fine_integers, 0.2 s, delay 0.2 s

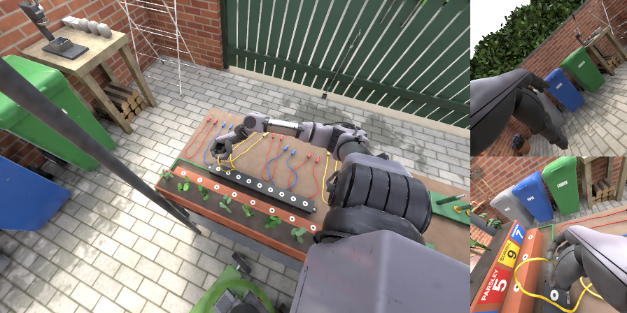R 424 -360 99, -11 83 -54, 96 -6 -28, 0, tips 14 39 108, 21 52 109, 5 45 63, -12 43 55, -28 40 51. L 416 322 138, 55 1 -83, -82 16 -54, 96, tips 15 12 123, 26 -105 124, 5 -106 125, -16 -106 122, -40 -102 103. Base. Head -63 60. Camera 190 -59 782, 23 -44 -87, -89 -45 0
42376,-35960,9909,-17192,-13931,-6376,0,1401,3894,10777,2134,5247,10949,500,4469,6306,-1177,4273,5542,-2778,4032,5063,41593,32212,13827,-17134,20139,-5020,9600,1501,1197,12309,2592,-10542,12444,500,-10619,12530,-1612,-10633,12168,-3972,-10202,10319,0,0,0,-10989,10507

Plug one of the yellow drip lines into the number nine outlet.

42317,-34376,7794,-16789,-13680,-6707,0,1601,4294,10577,2134,4852,10654,500,4471,6297,-1162,4247,5588,-2747,3994,5087,41611,32197,13829,-17132,20147,-5039,9600,1500,1194,12310,2592,-10540,12445,500,-10616,12531,-1611,-10632,12168,-3972,-10201,10319,-3,4,0,-10976,10506
